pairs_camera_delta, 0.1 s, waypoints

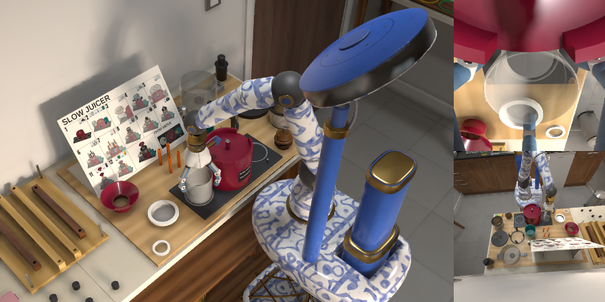R -96 91 1768, -1 70 71, 26 69 -68, 108, tips 0 -62 146, 54 31 147, -54 31 147. Base. Camera 1433, 0 -70 -72

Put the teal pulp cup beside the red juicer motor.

position x=+0 y=-5 z=-6 rotation rx=-0.1 ry=+0.2 rz=+0.3 grip=+1 thumb thumb_x=+0 thumb_y=+0 thumb_z=+0 index index_x=+0 index_y=+0 index_z=+0 middle middle_x=+0 middle_y=+0 middle_z=+1 | base forward=+0 left=+0 turn_left=+0.0
